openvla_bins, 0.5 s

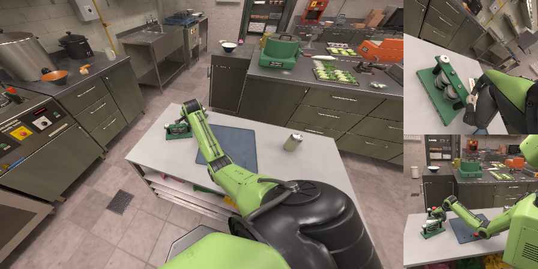R -78 -61 796, 15 59 80, -49 -66 58, 10, tips 17 30 107, 18 64 108, 7 45 63, -10 43 56. Head -28 49. Camera 634, 0 -66 -75

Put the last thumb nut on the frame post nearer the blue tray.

128 128 128 128 128 128 46 127 125 128 127 133 128 128 128 133 128 126 133 128 128
